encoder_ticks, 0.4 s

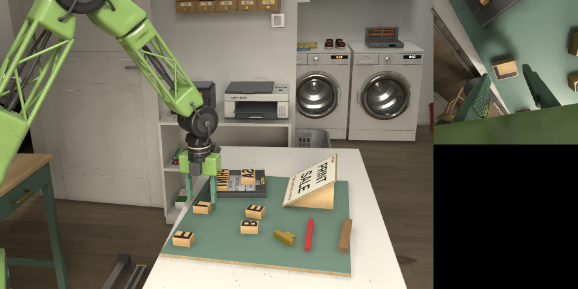R joints -8 30 117 0 33 -39, 726 95 47, 1 0 -100, 74 -68 0, 62. Torso joints 551. Base. Camera 284 -1084 651, 37 87 -33, 92 -40 -3
1955,2385,3383,2048,2420,1600,62,551,0,0,2048

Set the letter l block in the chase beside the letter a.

1955,2393,3382,2048,2421,1600,62,551,0,0,2048
